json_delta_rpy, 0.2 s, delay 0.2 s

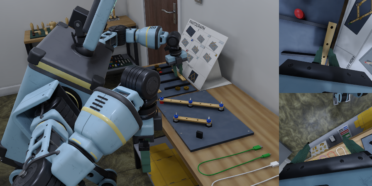R 349 -384 231, 0 -1 -100, 0 100 -1, 110. L 511 529 24, 11 4 -99, 95 30 11, 20. Base. Camera 386 -995 744, -6 88 -48, 100 3 -8

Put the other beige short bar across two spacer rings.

{"left": {"position": {"x": 0.4, "y": 0.1, "z": 12.7}, "rotation": {"roll": -0.3, "pitch": 1.4, "yaw": 0.0}, "grip": 0.00}}
